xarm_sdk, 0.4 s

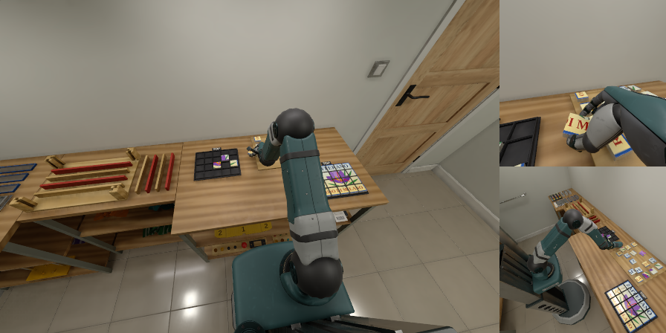R 707 44 66, 43 47 -77, 79 -61 7, 25, tips 15 19 124, 15 74 126, 6 45 62. Base. Head -8 51. Camera 15 163 796, 62 -9 -78, -14 -99 0
arm.set_servo_cartesian([706.9, 44.1, 66.3, 174.8, -39.1, 55.9])
arm.set_gripper_position(224)
arm.move_thumb(15.2, 19.1, 124.5)
arm.move_index(14.9, 73.8, 125.7)
arm.move_middle(6.5, 44.9, 62.4)
base.move(0.0, 0.0, 0.0)
head.move(-8.1, 51.0)

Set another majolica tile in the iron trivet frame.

arm.set_servo_cartesian([661.1, 158.7, 62.9, 173.2, -35.6, 70.3])
arm.set_gripper_position(91)
arm.move_thumb(15.9, 30.9, 122.6)
arm.move_index(16.2, 62.2, 123.8)
arm.move_middle(6.5, 45.0, 62.3)
